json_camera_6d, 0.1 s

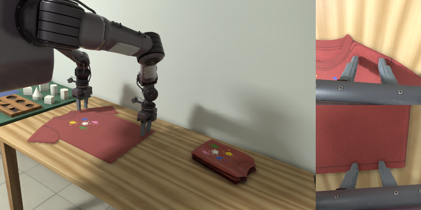R -62 135 1155, -12 92 37, 49 -27 83, 41. L -440 13 1338, -12 92 37, 49 -27 83, 41. Base. Camera 581, 12 -92 -37
{"right": {"position": [-0.062, 0.135, 1.155], "rotation": [-0.864, -0.278, 0.420, 0.489, -0.266, 0.831], "gripper": 0.041}, "left": {"position": [-0.440, 0.013, 1.338], "rotation": [-0.866, -0.277, 0.417, 0.487, -0.270, 0.831], "gripper": 0.041}, "base": [0.000, 0.000, 0.000]}

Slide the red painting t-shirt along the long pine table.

{"right": {"position": [-0.061, 0.135, 1.154], "rotation": [-0.864, -0.278, 0.420, 0.490, -0.266, 0.830], "gripper": 0.041}, "left": {"position": [-0.440, 0.013, 1.338], "rotation": [-0.865, -0.277, 0.417, 0.487, -0.269, 0.831], "gripper": 0.041}, "base": [0.000, 0.000, 0.000]}
